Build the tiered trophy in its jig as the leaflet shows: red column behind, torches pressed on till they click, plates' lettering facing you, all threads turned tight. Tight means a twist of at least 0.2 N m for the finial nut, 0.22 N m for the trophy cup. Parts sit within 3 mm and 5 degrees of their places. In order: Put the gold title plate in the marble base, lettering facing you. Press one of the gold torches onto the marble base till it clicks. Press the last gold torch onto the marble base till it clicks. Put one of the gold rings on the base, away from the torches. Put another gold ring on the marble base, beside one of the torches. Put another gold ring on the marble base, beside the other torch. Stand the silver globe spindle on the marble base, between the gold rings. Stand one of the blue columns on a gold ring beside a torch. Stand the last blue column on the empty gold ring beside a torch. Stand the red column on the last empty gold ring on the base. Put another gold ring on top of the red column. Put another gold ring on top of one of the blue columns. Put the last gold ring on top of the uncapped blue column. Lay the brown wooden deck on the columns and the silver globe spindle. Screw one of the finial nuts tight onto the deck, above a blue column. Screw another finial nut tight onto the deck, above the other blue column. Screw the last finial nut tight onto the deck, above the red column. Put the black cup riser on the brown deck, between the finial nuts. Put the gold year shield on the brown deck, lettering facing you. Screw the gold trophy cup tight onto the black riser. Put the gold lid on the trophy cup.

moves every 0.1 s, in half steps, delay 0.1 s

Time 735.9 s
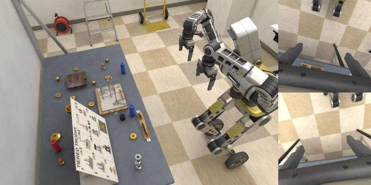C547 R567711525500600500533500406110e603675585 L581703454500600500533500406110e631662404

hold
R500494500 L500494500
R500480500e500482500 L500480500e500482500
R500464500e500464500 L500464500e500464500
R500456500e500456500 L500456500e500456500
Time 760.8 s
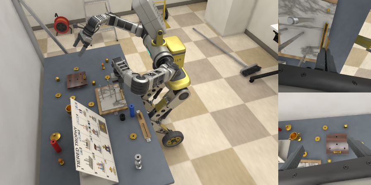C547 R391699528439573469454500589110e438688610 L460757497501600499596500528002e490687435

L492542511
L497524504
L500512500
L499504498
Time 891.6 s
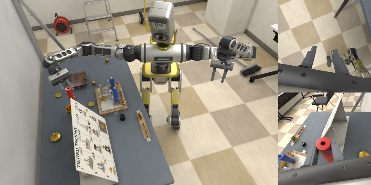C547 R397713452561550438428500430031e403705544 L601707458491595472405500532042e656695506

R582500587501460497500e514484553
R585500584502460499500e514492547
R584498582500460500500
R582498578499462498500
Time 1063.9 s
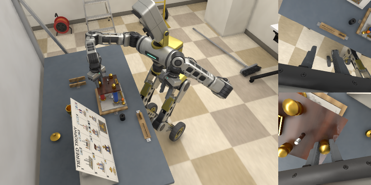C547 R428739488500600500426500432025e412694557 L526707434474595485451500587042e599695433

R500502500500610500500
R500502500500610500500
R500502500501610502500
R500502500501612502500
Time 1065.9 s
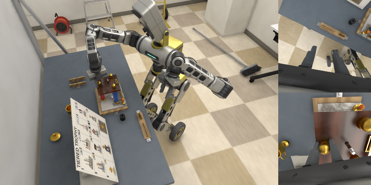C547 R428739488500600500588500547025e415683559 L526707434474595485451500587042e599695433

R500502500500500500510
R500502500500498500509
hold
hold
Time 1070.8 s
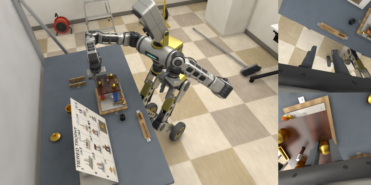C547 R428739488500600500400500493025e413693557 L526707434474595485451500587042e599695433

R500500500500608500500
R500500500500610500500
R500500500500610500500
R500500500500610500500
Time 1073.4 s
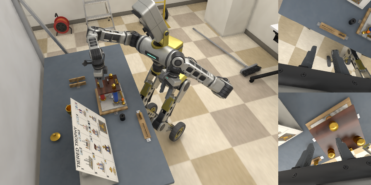C547 R439727475500600500497500600057e421681544 L526707434474595485451500587042e599695433

R564528429500480500500
R561538433500482500500
R555552440498484501500
R549566445498486501500
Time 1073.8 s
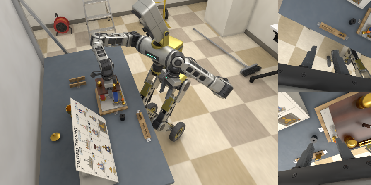C547 R452735461500600500483499599057e430685528 L526707434474595485451500587042e599695433

R540578454500488500500
R533584462500490500500
R531586467497490499500
R528584471497492499500
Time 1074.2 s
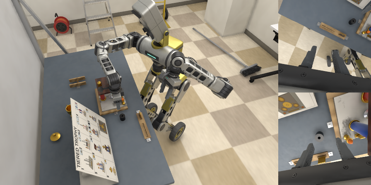C547 R460750452500600501476499597057e434692521 L526707434474595485451500587042e599695433

R520572477500494500500
R511556486
R505536496
R502522499
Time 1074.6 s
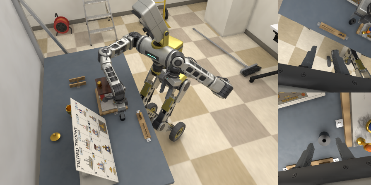C547 R464765448500600501472499596057e438701515 L526707434474595485451500587042e599695433

R500510500
hold
hold
R502514499497500499500
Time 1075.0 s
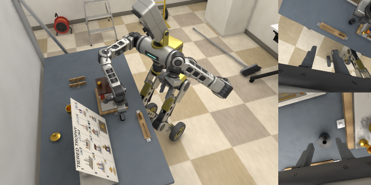C547 R464767448500600501472499596057e439702515 L526707434474595485451500587042e599695433

R502528499
R500534500
R500530500
R500524500
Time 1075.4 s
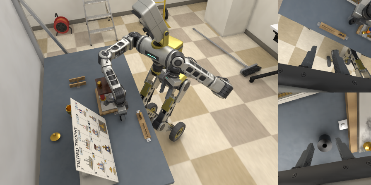C547 R464773448500600500472500596057e438706515 L526707434474595485451500587042e599695433

R500514500
R500508500
hold
hold
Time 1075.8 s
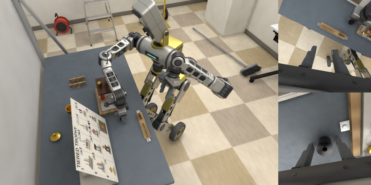C547 R464776448500600500472500596057e438707514 L526707434474595485451500587042e599695433

R500498500500498500460
R500498500500498500460
R500500500500500500460
R500500500500500500490
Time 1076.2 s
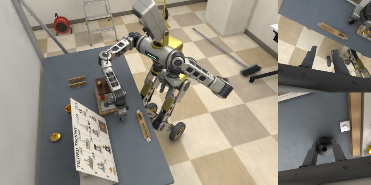C547 R464775448500600500471500596035e438707514 L526707434474595485451500587042e599695433

R500500500500500500490
R500500500500500500490
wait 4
R500476500
R499450503
R493426512
R487414524e481446525
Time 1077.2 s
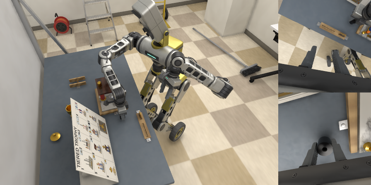C547 R464770448500600499471501596035e438704515 L526707434474595485451500587042e599695433

R482408535e473442537
R477408544e470448543
R474408548e472450547
R474408548
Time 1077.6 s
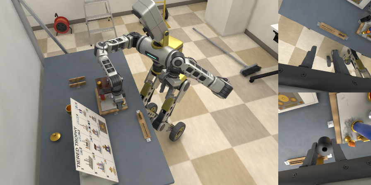C547 R460750456500600499471501596035e432692523 L526707434474595485451500587042e599695433

R473410551
R471416556
R467426565
R461440572
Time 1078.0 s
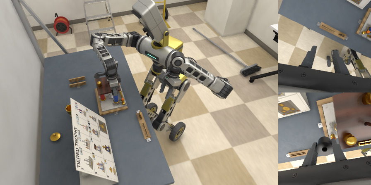C547 R453729469500600499471501596035e425681538 L526707434474595485451500587042e599696433

R457464581
R455484586
R461502572
R471514551
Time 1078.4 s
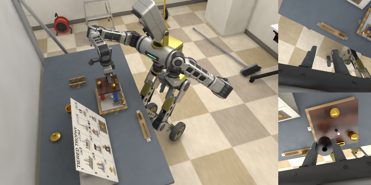C547 R444722486500600499471501596035e418680555 L526707434474595485451500587042e599696433

R484520527
R495520509500500500500
R500512500
hold
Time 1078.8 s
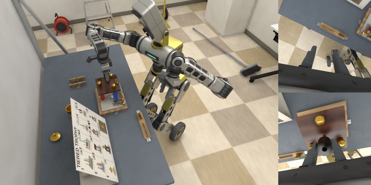C547 R441726492500600499471501596035e416682559 L526707434474595485451500587042e599696433

hold
R500502500
R499508498500502500500
R499510498
R500512500
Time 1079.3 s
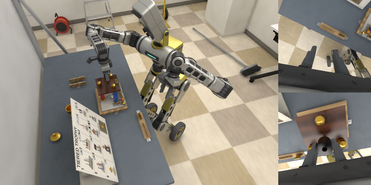C547 R441727491500600499472501596035e416683558 L526707434474595485451500587042e599696433

R500512500
R497512499
R500510500
R500512500
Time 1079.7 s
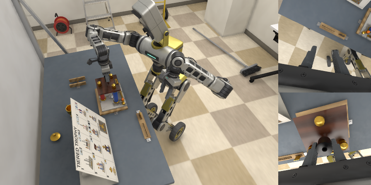C547 R441729491500600499472501596035e415684559 L526707434474595485451500587042e599696433

R499512498
R499510498
R499514498
R500500500
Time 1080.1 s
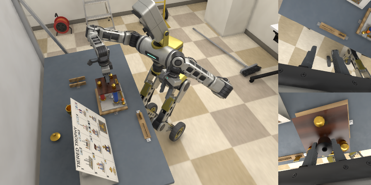C547 R441730491500600499472501596035e415685559 L526707434474595485451500587042e599695433

hold
hold
hold
hold
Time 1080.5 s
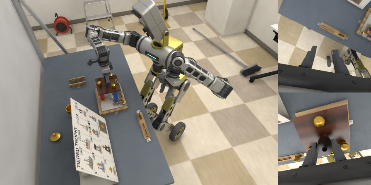C547 R441730491500600499472501596035e415685559 L526707434474595485451500587042e599696433

hold
R497500499
R496502497
R496502497503500501500
R498502496501500502500
R499502498
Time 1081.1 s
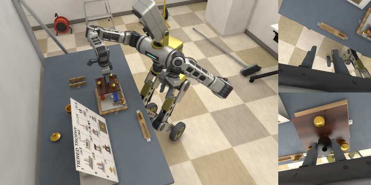C547 R441730491500600501472499596035e415684558 L526707434474595485451500587042e599695433

hold
R500500500
hold
R498500501
hold
